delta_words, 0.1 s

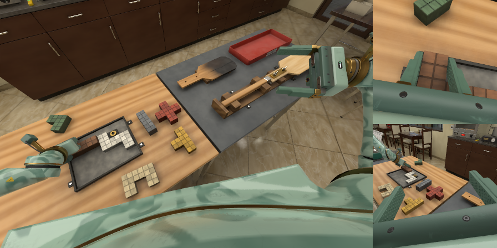R 252 237 305, -97 12 22, 19 -27 95, 110. L -493 535 224, -42 65 63, 83 1 55, 40. Base. Camera 575, 0 86 51, 100 0 0

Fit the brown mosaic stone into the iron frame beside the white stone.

R right 0 L down 4 near 1 tipaway 0 close 15 B500500500
